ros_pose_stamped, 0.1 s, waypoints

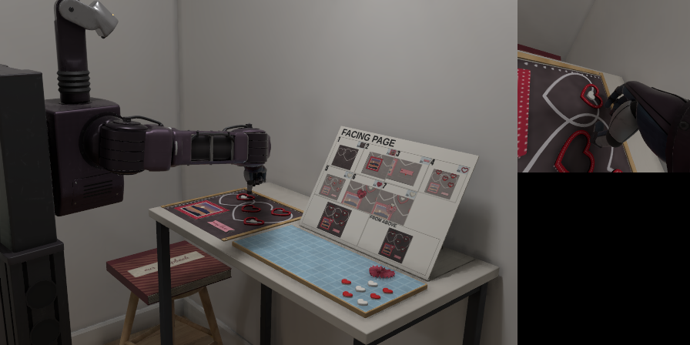R 627 69 38, 2 1 -100, 75 66 2, 17, tips 14 19 91, 14 60 91, 6 36 62, -8 34 55, -18 32 50. Base. Camera -481 -1122 564, 67 69 -27, 72 -69 1
pose: {position: {x: 0.6268, y: 0.0690, z: 0.0383}, orientation: {x: 0.415, y: 0.910, z: 0.011, w: 0.006}}
gripper: {position: 0.0168}
thumb: {thumb_x: 0.0141, thumb_y: 0.0189, thumb_z: 0.0905}
index: {index_x: 0.0143, index_y: 0.0601, index_z: 0.0915}
middle: {middle_x: 0.0056, middle_y: 0.0365, middle_z: 0.0623}
ring: {ring_x: -0.0082, ring_y: 0.0337, ring_z: 0.0554}
little: {little_x: -0.0177, little_y: 0.0324, little_z: 0.0497}
base: {forward: 0.0000, left: 0.0000, turn_left: 0.000}

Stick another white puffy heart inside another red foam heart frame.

pose: {position: {x: 0.5934, y: -0.0003, z: 0.0423}, orientation: {x: 0.414, y: 0.910, z: 0.011, w: 0.006}}
gripper: {position: 0.0173}
thumb: {thumb_x: 0.0141, thumb_y: 0.0184, thumb_z: 0.0903}
index: {index_x: 0.0139, index_y: 0.0606, index_z: 0.0912}
middle: {middle_x: 0.0056, middle_y: 0.0365, middle_z: 0.0624}
ring: {ring_x: -0.0082, ring_y: 0.0339, ring_z: 0.0560}
little: {little_x: -0.0172, little_y: 0.0325, little_z: 0.0496}
